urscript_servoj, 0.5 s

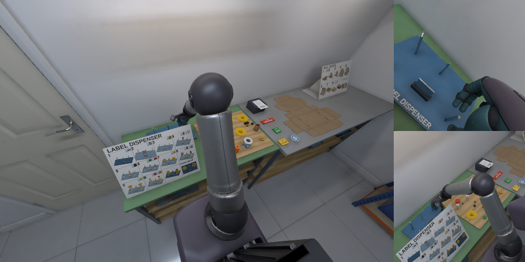R joints 1 33 -7 99 37 22 -50, 595 -15 139, -10 -2 -99, 97 21 -10, 28, tips 15 25 124, 24 68 125, 6 68 125, -10 40 65, -22 39 59. Torso joints 700. Base. Camera 15 124 763, 62 -25 -75, -37 -93 0
servoj([0.0250, 0.5685, -0.1157, 1.7329, 0.6470, 0.3889, -0.8676])
rq_move(182)
set_thumb([0.015, 0.025, 0.124])
set_index([0.024, 0.068, 0.125])
set_middle([0.006, 0.068, 0.125])
set_ring([-0.010, 0.040, 0.065])
set_little([-0.022, 0.039, 0.059])
set_torso([0.700])
set_base([0.000, 0.000, 0.0000])

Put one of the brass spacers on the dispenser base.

servoj([0.5604, 0.6009, 0.1355, 1.7200, 0.7476, 0.5787, -1.4852])
rq_move(181)
set_thumb([0.015, 0.026, 0.124])
set_ring([-0.010, 0.040, 0.066])
set_little([-0.021, 0.039, 0.059])
set_base([0.000, 0.000, 0.0001])
